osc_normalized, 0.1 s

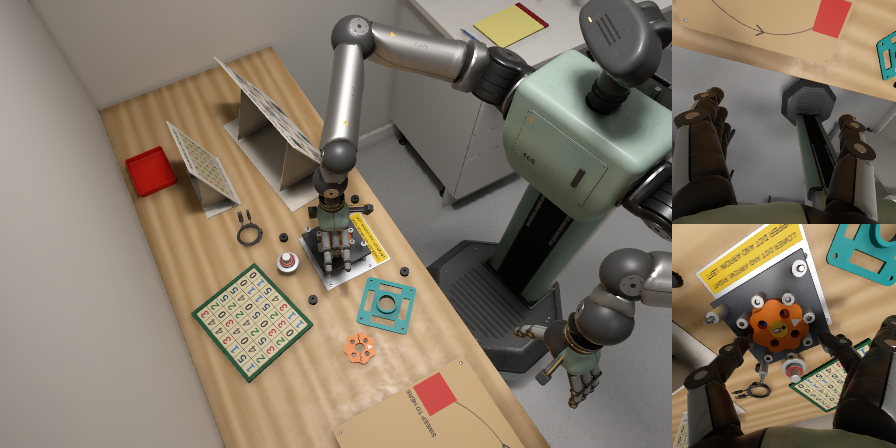R 541 -265 113, 1 2 -100, 53 85 2, 83, tips 0 -51 145, 23 103 129, 0 49 146, -23 102 129. L 440 282 276, 0 0 -100, 0 -100 0, 126, tips 0 76 145, 23 -74 147, 0 -74 147, -23 -74 147. Base. Camera 887 263 1222, -29 -43 -86, -80 60 -4

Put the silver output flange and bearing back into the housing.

[0.086, -0.038, 0.060, -0.010, 0.007, 0.073, -0.32, 0.000, 0.000, 0.000, 0.000, 0.000, 0.000, 0.000, 0.000, 0.000, 0.000, 0.000, 0.000, -0.002, -0.001, 0.001, 0.000, 0.000, 0.000, -1.00, 0.000, 0.000, 0.000, 0.000, 0.000, 0.000, 0.000, 0.000, 0.000, 0.000, 0.000, 0.000, 0.000, 0.000, 0.000]
